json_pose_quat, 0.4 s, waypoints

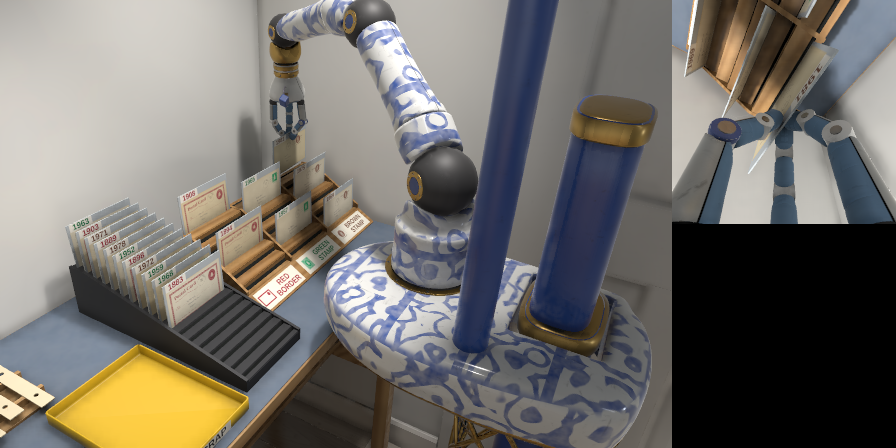R 568 -313 229, -1 -5 -100, 100 0 -1, 0, tips 0 -10 146, 6 4 146, -6 4 145. Base. Camera -192 815 704, 42 -77 -47, -87 -49 3
{"arm": {"position": [0.568, -0.313, 0.229], "rotation": [0.017, 0.708, 0.706, -0.021], "gripper": 0.000, "thumb": [0.000, -0.010, 0.146], "index": [0.006, 0.004, 0.146], "middle": [-0.006, 0.004, 0.145]}, "base": [0.000, 0.000, 0.000]}

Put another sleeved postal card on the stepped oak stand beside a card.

{"arm": {"position": [0.569, -0.311, 0.217], "rotation": [0.017, 0.705, 0.709, -0.021], "thumb": [0.000, -0.001, 0.142], "index": [-0.004, -0.002, 0.139], "middle": [0.002, -0.001, 0.140]}}
